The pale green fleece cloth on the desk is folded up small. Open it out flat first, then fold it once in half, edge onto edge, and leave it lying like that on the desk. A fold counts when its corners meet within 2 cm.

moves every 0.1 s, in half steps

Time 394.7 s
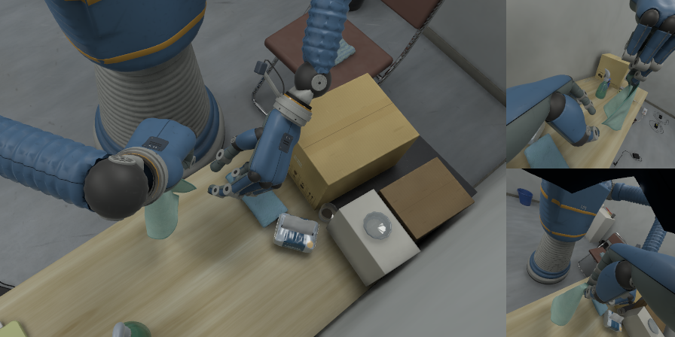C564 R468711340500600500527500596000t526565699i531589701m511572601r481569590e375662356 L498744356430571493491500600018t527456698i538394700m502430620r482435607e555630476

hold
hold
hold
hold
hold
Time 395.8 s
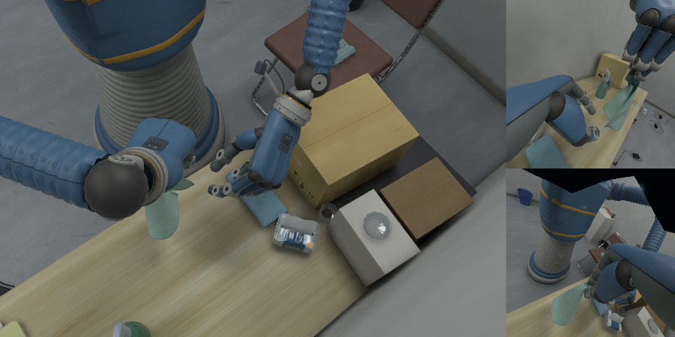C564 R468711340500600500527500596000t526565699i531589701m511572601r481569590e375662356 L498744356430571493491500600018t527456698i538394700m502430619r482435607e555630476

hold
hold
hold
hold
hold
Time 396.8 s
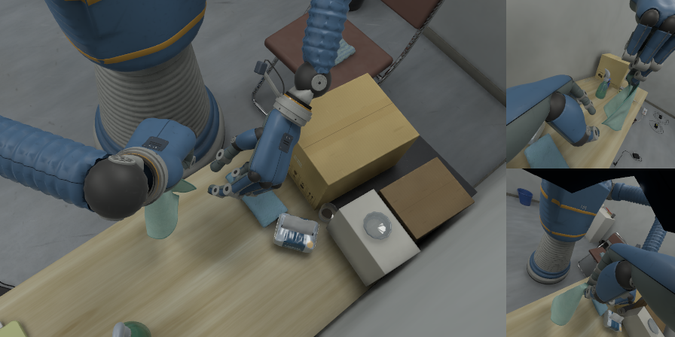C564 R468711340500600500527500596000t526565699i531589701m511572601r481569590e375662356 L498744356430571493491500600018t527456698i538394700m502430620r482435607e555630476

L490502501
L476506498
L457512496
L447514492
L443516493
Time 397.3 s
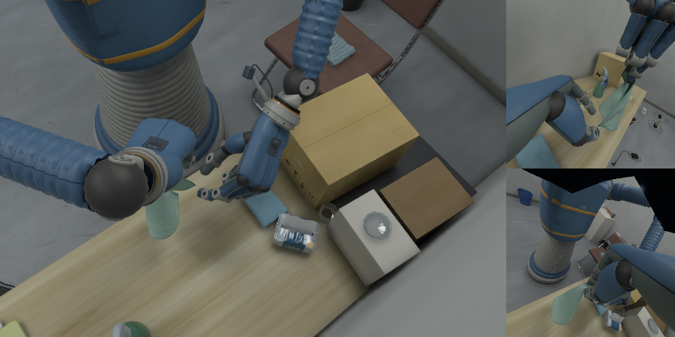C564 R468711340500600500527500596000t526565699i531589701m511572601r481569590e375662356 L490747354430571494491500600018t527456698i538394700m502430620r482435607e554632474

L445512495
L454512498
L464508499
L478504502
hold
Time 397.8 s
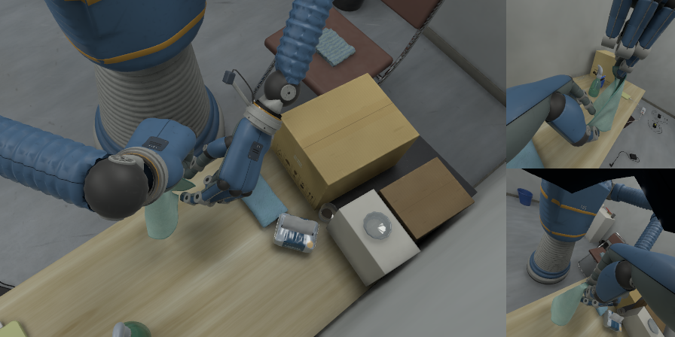C564 R468711340500600500527500596000t526565699i531589701m511572601r481569590e375662356 L481750353430571494491500600018t527456698i538394700m502430620r482435607e553636472

hold
hold
hold
hold
hold
L500496504
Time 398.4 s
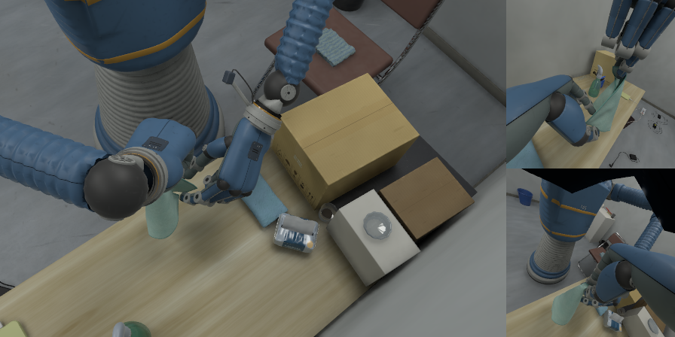C564 R468711340500600500527500596000t526565699i531589701m511572601r481569590e375662356 L481749353430571493491500600018t527456698i538394700m502430619r482435607e553637472

hold
hold
hold
hold
hold
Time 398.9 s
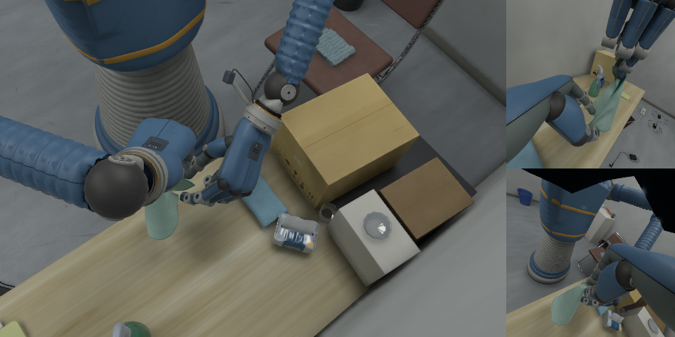C564 R468711340500600500527500596000t526565699i531589701m511572601r481569590e375662356 L481749353430571493491500600018t527456698i538394700m502430619r482435607e553637472

hold
hold
hold
hold
hold
hold
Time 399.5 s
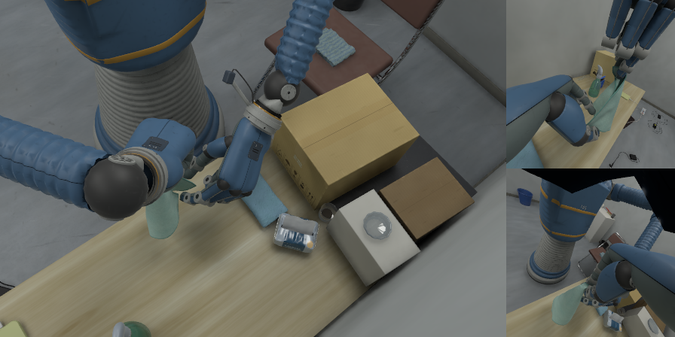C564 R468711340500600500527500596000t526565699i531589701m511572601r481569590e375662356 L481749353430571493491500600018t527456698i538394700m502430619r482435607e553637472

hold
hold
hold
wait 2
Lt500496500i498501500m501500500
Lt500495500i498502500
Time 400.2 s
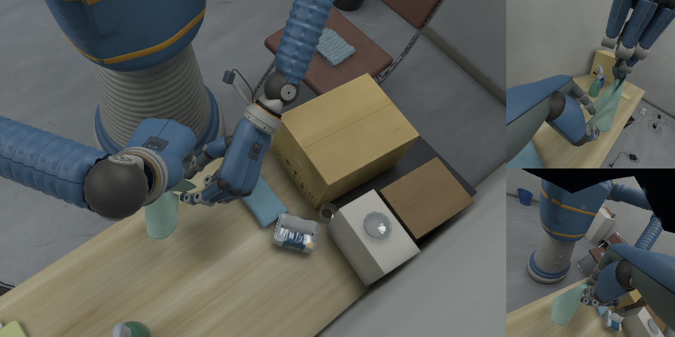C564 R468711340500600500527500596000t526565699i531589701m511572601r481569590e375662356 L481749353430571493491500600018t527456698i538394700m502430619r482435607e553637472

hold
Lt500496500i499503500
Lt500496500i499503500
Li499504499
Lt499496500i499504499
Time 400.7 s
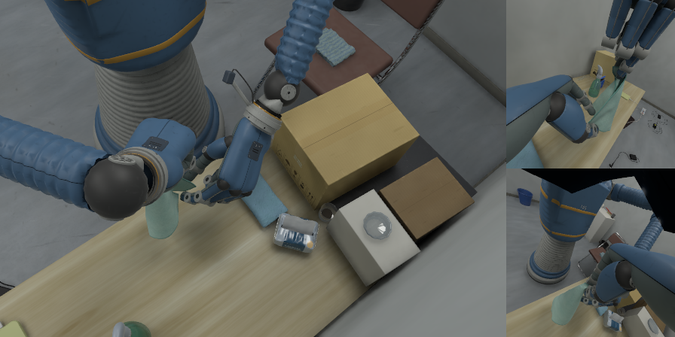C564 R468711340500600500527500596000t526565699i531589701m511572601r481569590e375662356 L481749353430571493491500600009t527448698i537396700m503431619r482435607e553637472

Lt499496500
hold
Lt500496500
Lt500496500
Lt500496500
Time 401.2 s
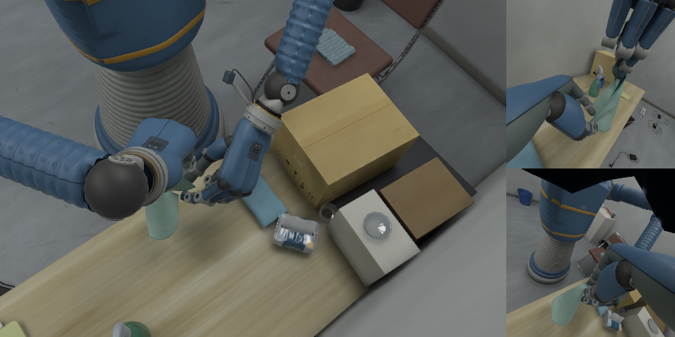C564 R468711340500600500527500596000t526565699i531589701m511572601r481569590e375662356 L481749353430571493491500600003t526443698i537397700m503431619r482435607e553637472

Lt500496500i499497500
Lt500496500
Lt500496500
Lt500496500i499497500
Lt500496500
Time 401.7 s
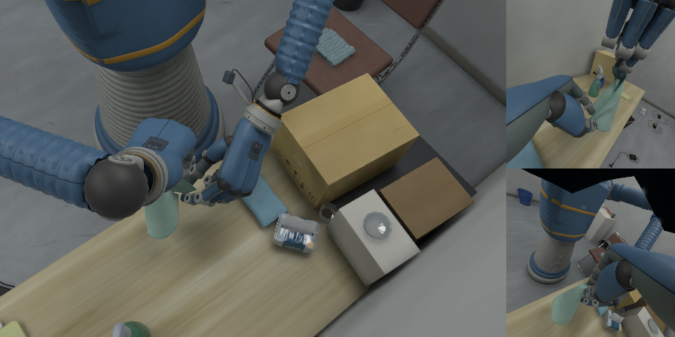C564 R468711340500600500527500596000t526565699i531589701m511572601r481569590e375662356 L481749353430571493491500600000t527436698i537393700m503430619r482435607e553637472

Lt500500499i499500499m499500500
Lt500496498i500507499m499500497r500500497
Lt500499500i499501500m499500500r500501500
Li499500501
Li499500500r500500502
hold
Lm500499501
Li499501500
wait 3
Lt500502500i499498500
Lt501496499i500503499m500499499r500500498
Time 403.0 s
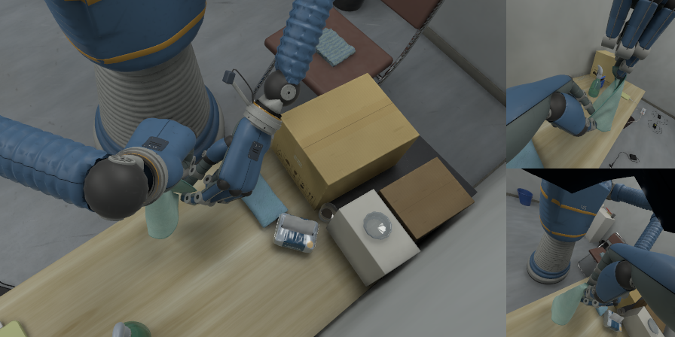C564 R468711340500600500527500596000t526565699i531589701m511572601r481569590e375662356 L481749353430571493491500600000t527435698i537394700m503431619r481435607e553637472

Lt500499500i499501500m500499501r500500499
hold
Lt499499501i497501501m501500502r500500501
Li497502500m503499501
Lt500497500i496504499m503499501
Lt500502499i497505499
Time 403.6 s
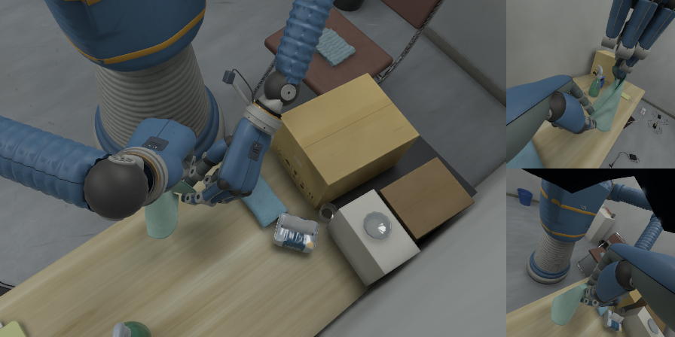C564 R468711340500600500527500596000t526565699i531589701m511572601r481569590e375662356 L481749353430571493491500600000t526432698i534394700m506431619r481435606e553637472

Lt500503500i499504500
Lt500503500
Li501504500m499500501
Li501505500
hold
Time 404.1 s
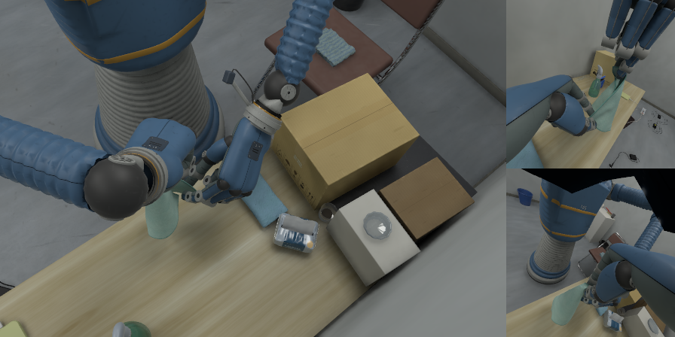C564 R468711340500600500527500596000t526565699i531589701m511572601r481569590e375662356 L481749353430571493491500600000t526434698i534400700m506431619r481435607e553637472

Li501504500m499499500
Li501505500
hold
Li501505499m499500501
Lt500497500i499505499m500500501
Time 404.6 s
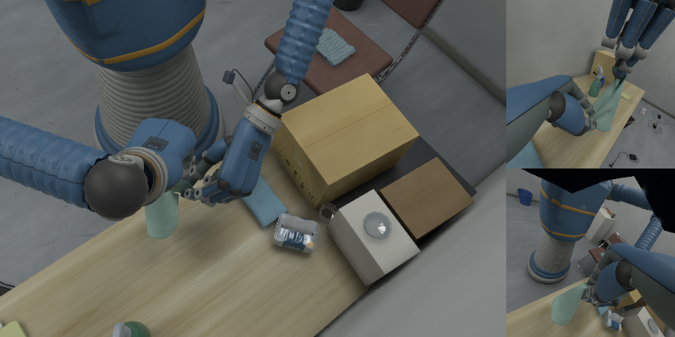C564 R468711340500600500527500596000t526565699i531589701m511572601r481569590e375662356 L481749353430571493491500600000t526434698i536406700m505430619r481435607e553637472

Li498504500m502500500
Lt500496500i497502500m503500500
Li497504500
Li498506499m502500500
Lt502498499i499504499
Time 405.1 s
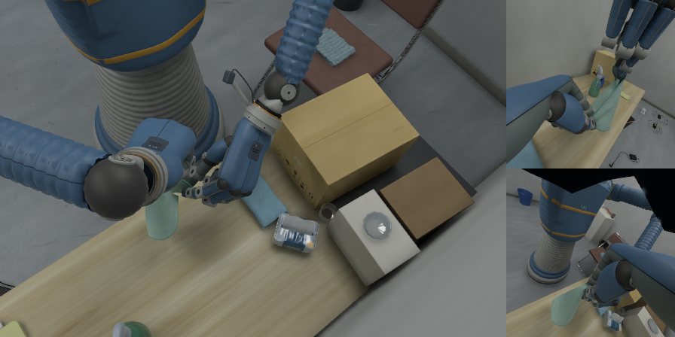C564 R468711340500600500527500596000t526565699i531589701m511572601r481569590e375662356 L481749353430571493491500600000t524434699i532408701m508430620r481435607e553637472

Lt503490497i500508497m502500498r500500498
Lt503483495i501514495m501501495r500500495
Lt504478493i502519493m501501495
Lm501500495r500500495
Lm501500495r500500495
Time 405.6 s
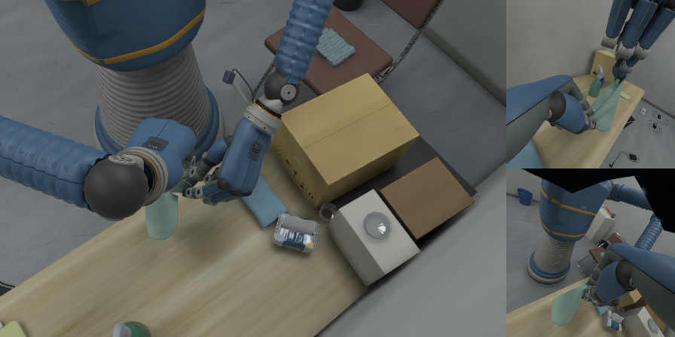C564 R468711340500600500527500596000t526565699i531589701m511572601r481569590e375662356 L481749353430571493491500600000t524433699i532408701m510431614r482435601e553637472

Li501519493m501500495
Lm501500495r500499496
Lm501500495r500499496
Lm500500495r500499496
Lm500500495r500499496
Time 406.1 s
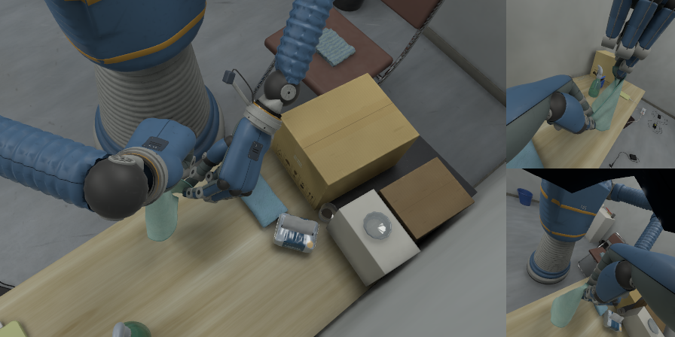C564 R468711340500600500527500596000t526565699i531589701m511572601r481569590e375662356 L481749353430571493491500600000t523433698i531408701m511431607r481434595e553637472

Lm500499496r500499497
Lm500498498r500498497
R498498504500504500500 L498496504m500498498r500498498
R496500504500510500500 L499494506502498498500
R492502503500522500500 L499492508501494494500
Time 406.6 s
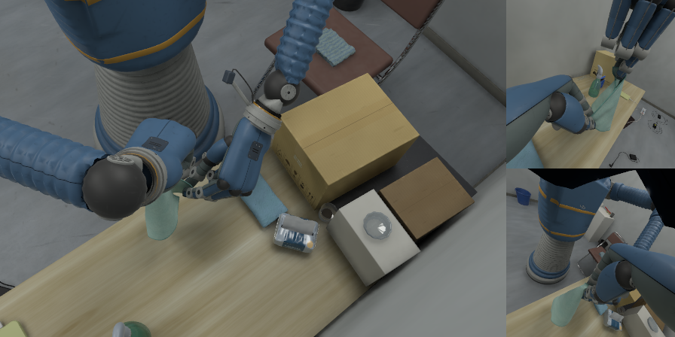C564 R468711340500600500529500596000t526565699i531589701m511572601r481569590e374662356 L481749353430571493491500600000t523433698i531408701m511428601r481431590e553636472

R488504501502532500500 L501490512501492492500
R486506499502540500500 L501490514501492490500
R488508499502542500500 L501488514501492490500
R488510497502544500500e448516502 L499490514503492490500
R486510497502544500500e444518505 L499490516503492490500
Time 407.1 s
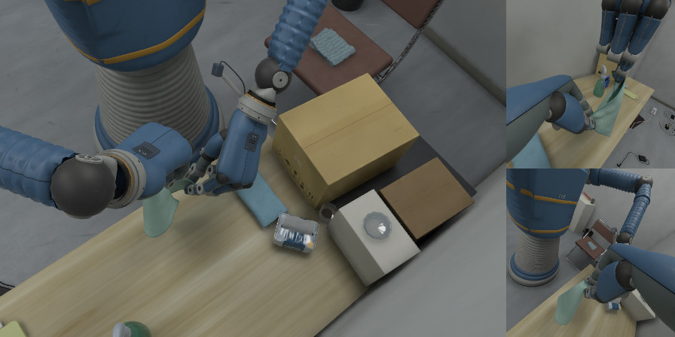C564 R465713340498600501556500583000t526565699i531589701m511572601r481569590e361663356 L482747355437577490484499599000t523433698i531408701m511428601r481431590e557635476

R486510497502544498500e444518505 L497490516503492490500
R486508499502544498500e444514507 L497490516503492490500
R486508499502544498500e443512509 L497490514503492490500e502502502
R486510499502544500500e445510511 L497492516503492490500e500504500
R484508499502544500500e445508513 L499490516501492490500e498500498
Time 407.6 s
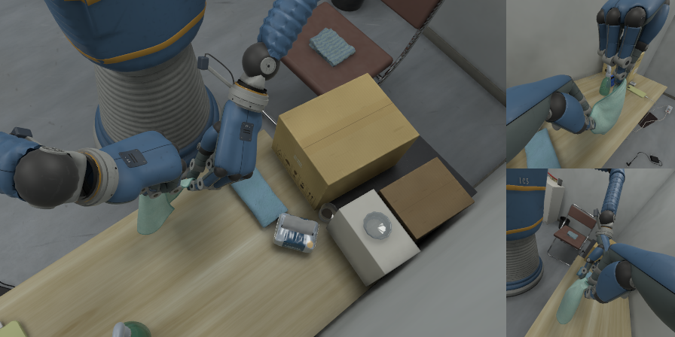C564 R462716339498600502579500562000t526565699i531589701m511572601r481569590e346665358 L482746356444582488477499597000t523433698i531408701m511428601r481431590e562637480

R486508499502544500500e447506513 L497490516501492492500e490490495
R484508499502544500500e447506515 L497490516503492490500e485486491
R486510499502544500500e451506514 L497490514503492490500e483484489
R486510499502544498500e451504516 L499488514503492490500
R486510499500544498500e455502516 L499490514503492490500
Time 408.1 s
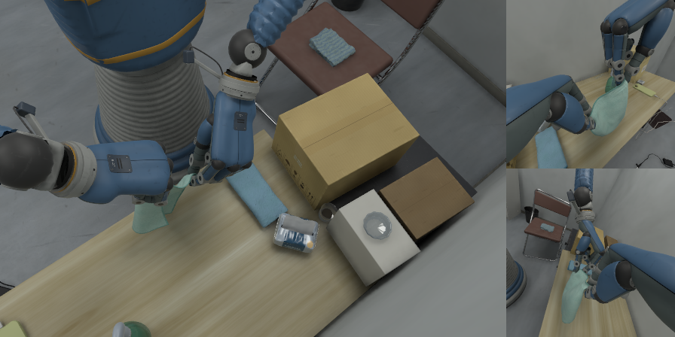C564 R459720338498600505596500527000t526565699i531589701m511572601r481569590e333665362 L483744359452587485469500595000t523433698i531408701m511428601r481431590e562634481

R484512499500544498500e453504518 L501488514505490488500
R486512501502544498500e457504518 L499486512507490487500
R484516501502544498500e459506517 L499484512509488485500
R484518501502544498500e467508515 L499486512509488485500
R486518501502544498500 L501484512509488485500
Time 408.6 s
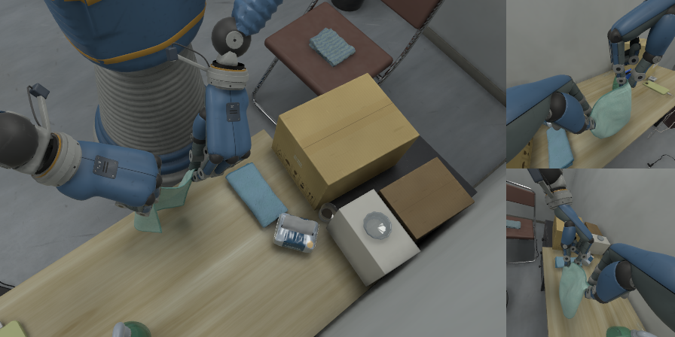C564 R455724337501600506600500491000t525565699i531589701m511572601r481569590e321665367 L484741361463591485460499592000t523433698i531408701m511428601r481431590e555626479

R486518503502542500500 L501486512509488485500
R486518503502542500500 L501486512509488485500
R484518501500542500500 L501486510509488485500
R484518501500544498500 L501486510509488483500
R484518503500544498500 L501484510509488483500
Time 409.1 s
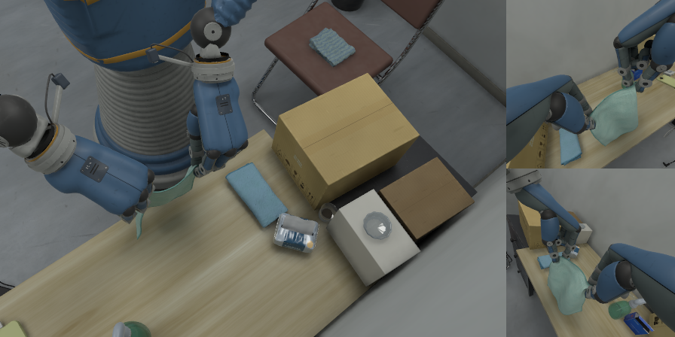C564 R452729337504600507590500457000t525565699i531588701m511572601r481569590e314665371 L485739363475596488451498587000t523433698i531408701m511428601r481431590e545616475

R486518503502544498500 L499484510509488485500
R486518503502542500500 L499484510507488485500
R486518501502542500500 L501486510507488485500
R486518503502540502500e506510496 L501486510507488485500
R488514503502534502500e511512493 L501488508507490487500
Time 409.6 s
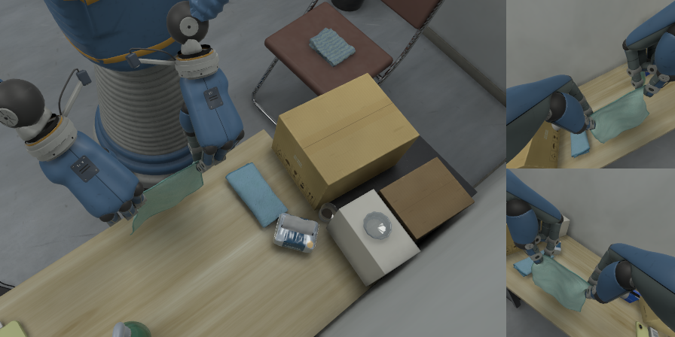C564 R449734336508599507570499429000t525565699i531588701m511572601r481569590e311666373 L486737365487599491442499582000t523433698i531408701m511428601r481431590e534610472

R492510503500526502500 L501490508505492490500
R498504502500516500500 L501492506
R500500504 L501494506502498498500
L502496504
hold
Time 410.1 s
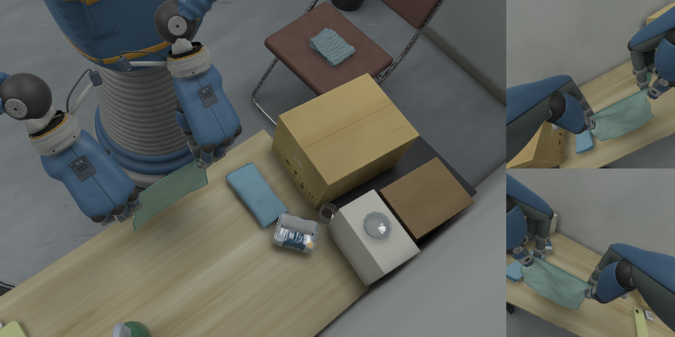C564 R448736336509599506561500421000t524565699i531588701m511572601r481569590e312667372 L486735366491599494439500579000t523433698i531408701m511428601r481431590e529609471

hold
hold
hold
hold
hold
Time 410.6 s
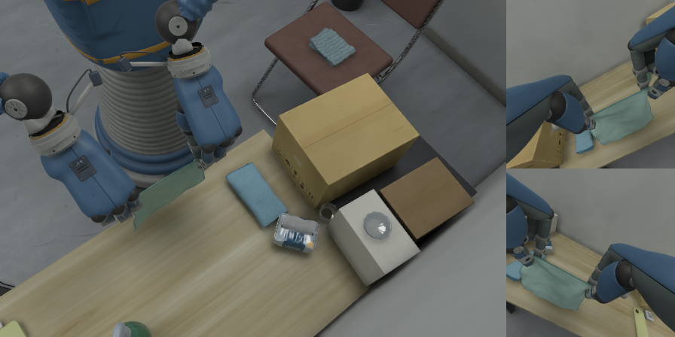C564 R448736336508599506561500421000t524565699i531588701m511572601r481569590e312667372 L486736365491599494439500579000t523433698i531408701m511428601r481431590e529609471

hold
hold
hold
hold
hold
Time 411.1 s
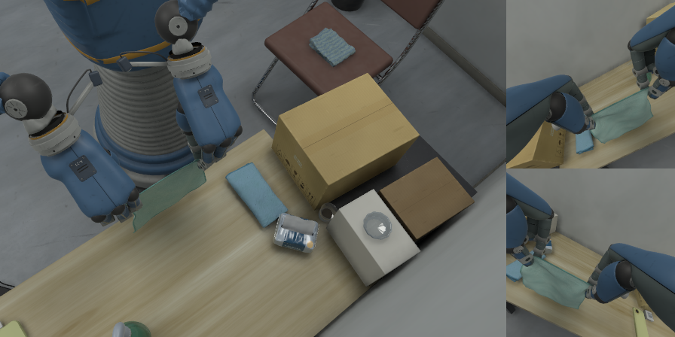C564 R448736336508599506561500421000t524565699i531588701m511572601r481569590e312667372 L486736365491599494439500579000t523433698i531408701m511428601r481431590e529609471

hold
hold
hold
hold
hold
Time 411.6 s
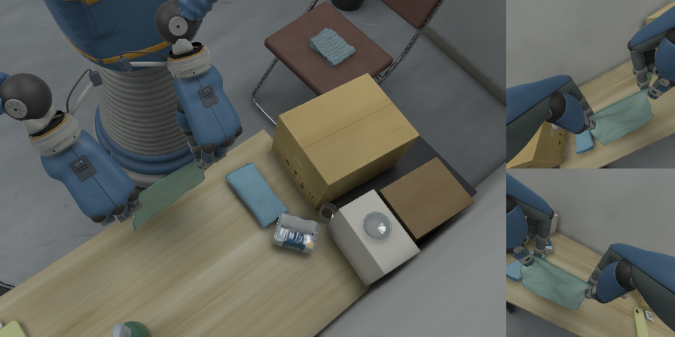C564 R448736336508599506561500421000t524565699i531588701m511572601r481569590e312667372 L486736365491599494439500579000t523433698i531408701m511428601r481431590e530609471

hold
hold
hold
hold
hold
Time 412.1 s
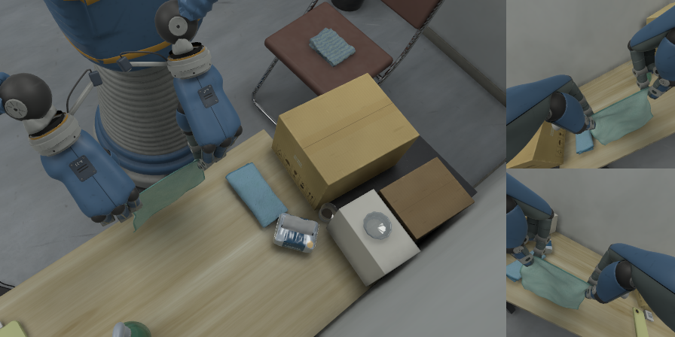C564 R448736336508599506561500421000t524565699i531588701m511572601r481569590e312667372 L486736365491599494439500579000t523433698i531408701m511428601r481431590e530609471

hold
hold
hold
hold
hold
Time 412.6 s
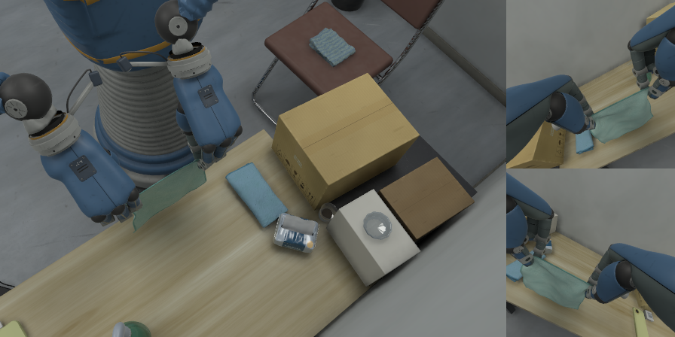C564 R448736336508599506561500421000t524565699i531588701m511572601r481569590e312667372 L486736365491599494439500579000t523432698i531408701m511428601r481431590e530609471

hold
hold
hold
hold
hold
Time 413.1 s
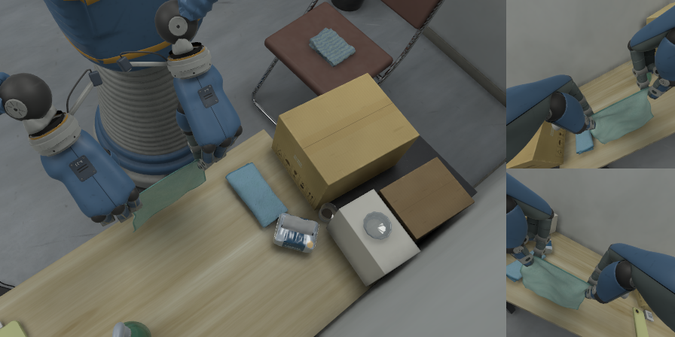C564 R448736336508599506561500421000t524565699i531588701m511572601r481569590e312667372 L486736365491599494439500579000t523432698i531408701m511428601r481431590e530609471

hold
hold
hold
hold
hold
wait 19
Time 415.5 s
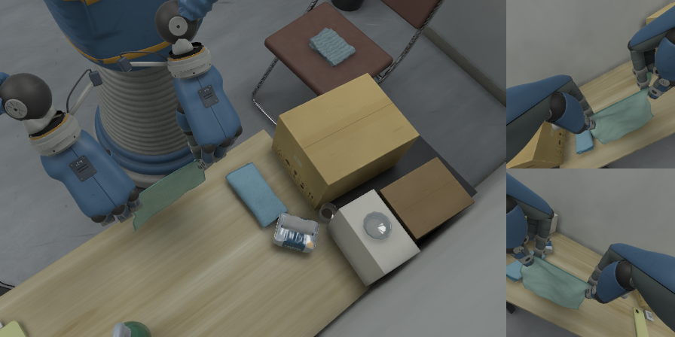C564 R448736336508599506561500421000t524565699i531588701m511572601r481569590e312667372 L486736365491599494439500579000t523432698i531408701m511428601r481431590e529609471

hold
hold
hold
hold
hold
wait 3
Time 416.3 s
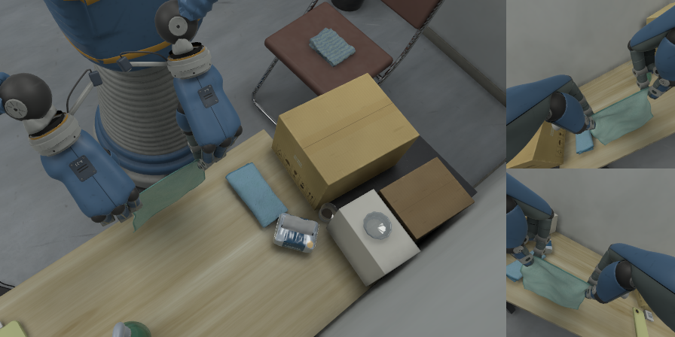C564 R448736336508599506561500421000t524565699i531588701m511572601r481569590e312667372 L486736365491599494439500579000t523432698i531408701m511428601r481431590e530609471

hold
hold
hold
hold
hold
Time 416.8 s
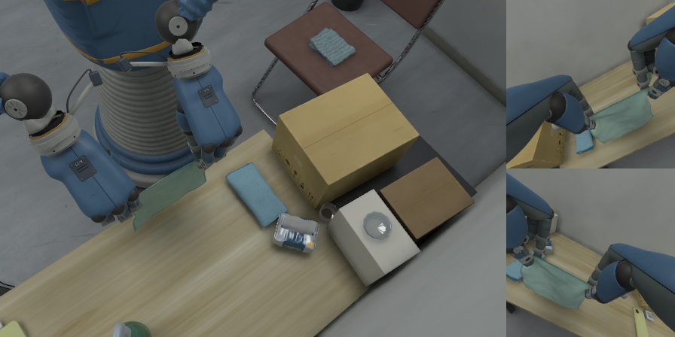C564 R448736336508599506561500421000t524565699i531588701m511572601r481569590e312667372 L486736365491599494439500579000t523432698i531408701m511428601r481431590e530609471

hold
hold
hold
hold
hold
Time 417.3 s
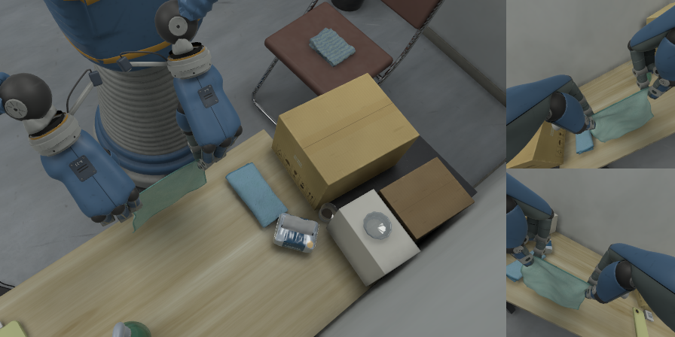C564 R448736336508599506561500421000t524565699i531588701m511572601r481569590e312667372 L486736365491599494439500579000t523432698i531408701m511428601r481431590e530609471

hold
hold
hold
hold
hold
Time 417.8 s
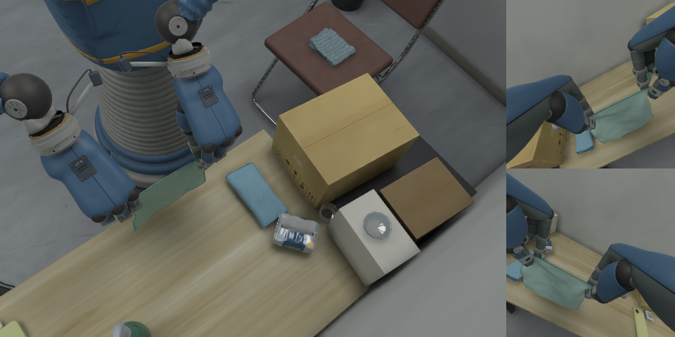C564 R448736336508599506561500421000t524565699i531588701m511572601r481569590e312667372 L486736365491599494439500579000t523432698i531408701m511428601r481431590e530609471

hold
hold
hold
hold
hold
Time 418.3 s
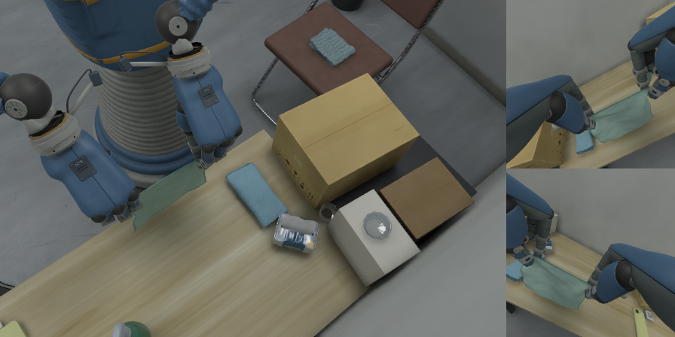C564 R448736336508599506561500421000t524565699i531588701m511572601r481569590e312667372 L486736365491599494439500579000t523432698i531408701m511428601r481431590e530609471

hold
hold
hold
hold
hold
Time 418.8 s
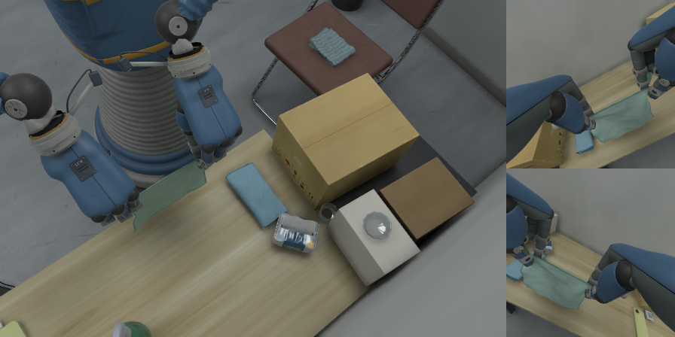C564 R448736336508599506561500421000t524565699i531588701m511572601r481569590e312667372 L486736365491599494439500579000t523432698i531408701m511428601r481431590e530609471

hold
hold
hold
hold
hold
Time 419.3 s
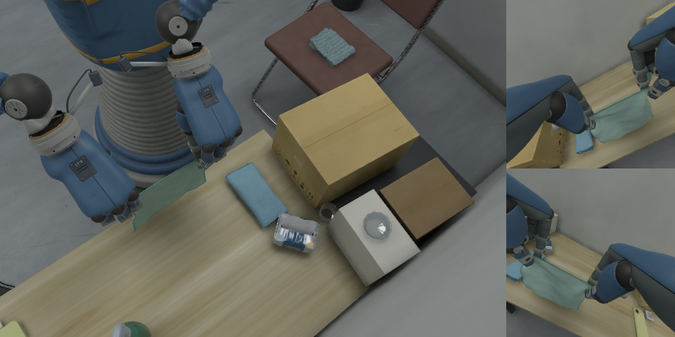C564 R448736336508599506561500421000t524565699i531588701m511572601r481569590e312667372 L486736365491599494439500579000t523432698i531408701m511428601r481431590e529609471

hold
hold
hold
hold
hold
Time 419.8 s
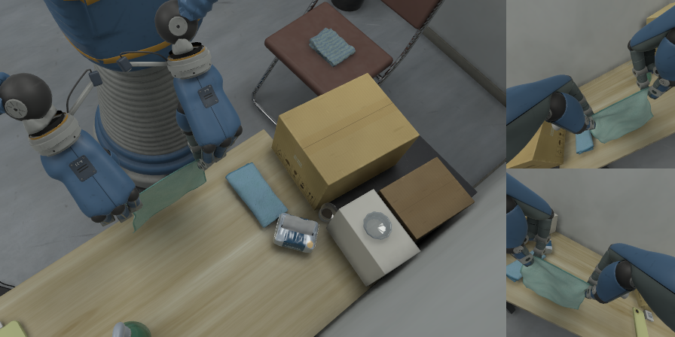C564 R448736336508599506561500421000t524565699i531588701m511572601r481569590e312667372 L486736365491599494439500579000t523432698i531408701m511428601r481431590e530609471

hold
hold
hold
hold
hold
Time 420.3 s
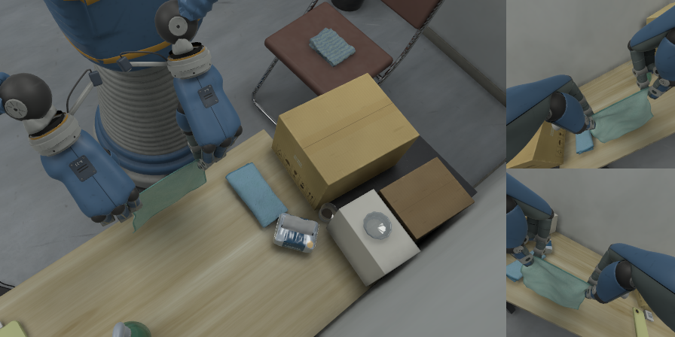C564 R448736336508599506561500421000t524565699i531588701m511572601r481569590e312667372 L486736365491599494439500579000t523432698i531408701m511428601r481431590e530609471

hold
hold
hold
hold
R504514498 L504514498
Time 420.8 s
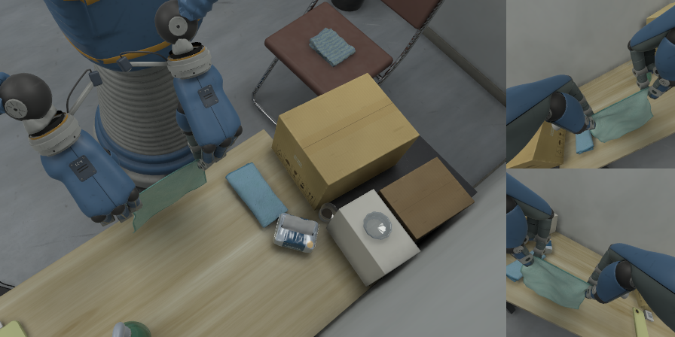C564 R448736336508599506561500421000t524565699i531588701m511572601r481569590e312667372 L486736365491599494439500579000t523432698i531408701m511428601r481431590e529609471

R507534493 L509536491
R515562483 L515562483
R522576476 L520576476
R529578465 L527578468
R535574461 L535576461
